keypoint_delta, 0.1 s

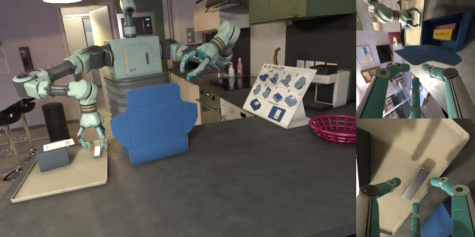R -391 403 1005, 0 100 0, 96 0 26, 72, tips 0 -44 147, 39 22 147, -38 22 147. L 27 130 981, -74 58 -33, 27 71 65, 29, tips 0 23 147, 20 -11 146, -19 -11 146. Base. Camera 451, -3 30 95, 100 9 0

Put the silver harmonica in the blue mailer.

R500521501509501502490500497t500503500i496497500m504497500 L500500500501503502498497497t500500500i501499500m500500500 B500500500
